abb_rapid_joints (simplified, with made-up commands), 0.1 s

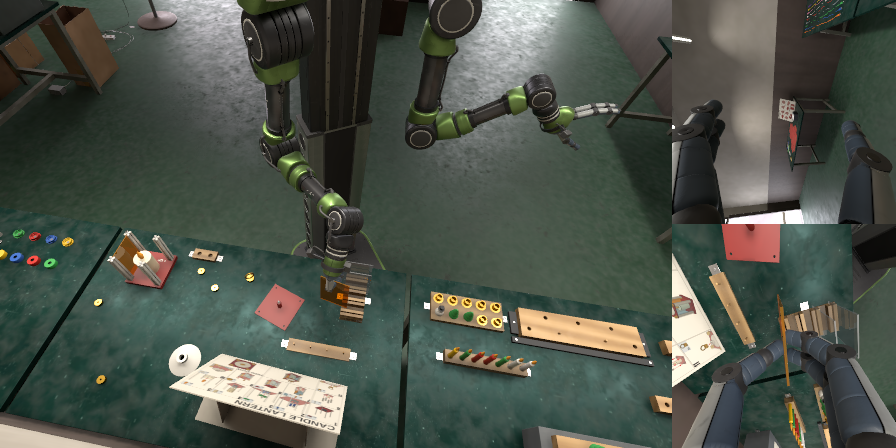R joints -12 -16 115 -32 -75 -122, 401 -207 234, 0 2 -100, -73 68 1, 0, tips 0 -7 145, 12 8 146, -12 7 146. L joints 59 -5 132 -1 -85 0, 339 664 512, 49 86 -14, -8 -12 -99, 126, tips 0 75 145, 12 -74 147, -12 -74 147. Torso joints 833. Base. Camera 818 -401 1176, -53 24 -81, 38 92 3
T_ROB_R: MoveAbsJ [-12.3,-16.4,114.9,-32.4,-75.5,-122.5], v10, fine, tool0;
T_ROB_R: g_MoveTo 0.0;
T_ROB_R: Set_thumb [0.0,-6.6,144.6];
T_ROB_R: Set_index [11.5,7.8,145.8];
T_ROB_R: Set_middle [-11.5,7.4,146.4];
T_ROB_L: MoveAbsJ [59.5,-5.0,132.0,-0.6,-85.2,0.3], v10, fine, tool0;
T_ROB_L: g_MoveTo 126.1;
T_ROB_L: Set_thumb [0.0,75.2,145.4];
T_ROB_L: Set_index [11.5,-74.1,146.5];
T_ROB_L: Set_middle [-11.5,-74.1,146.5];
Set_torso [832.9];
Set_base [0.0,0.0,0.0];

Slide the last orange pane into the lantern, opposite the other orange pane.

T_ROB_R: MoveAbsJ [3.4,-17.6,117.9,-31.3,-75.2,-125.5], v800, fine, tool0;
T_ROB_R: Set_thumb [0.0,12.9,133.7];
T_ROB_R: Set_index [11.5,-6.9,138.7];
T_ROB_R: Set_middle [-11.5,-8.3,139.3];
Set_base [0.0,-0.2,0.0];
